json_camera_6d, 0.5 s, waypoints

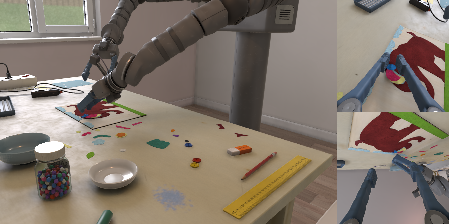R -272 -137 1058, -12 79 -60, 99 5 -13, 80. L -281 -20 937, -71 41 58, 51 -26 82, 15. Camera 314, 1 -95 -31
{"right": {"position": [-0.272, -0.137, 1.058], "rotation": [0.071, 0.605, 0.793, 0.991, 0.050, -0.127], "gripper": 0.080}, "left": {"position": [-0.281, -0.020, 0.937], "rotation": [-0.484, -0.875, 0.024, 0.514, -0.262, 0.817], "gripper": 0.015}}

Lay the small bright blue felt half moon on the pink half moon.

{"right": {"position": [-0.272, -0.137, 1.058], "rotation": [0.071, 0.606, 0.793, 0.991, 0.050, -0.127], "gripper": 0.080}, "left": {"position": [-0.285, -0.001, 0.945], "rotation": [-0.483, -0.875, 0.023, 0.509, -0.260, 0.821], "gripper": 0.015}}
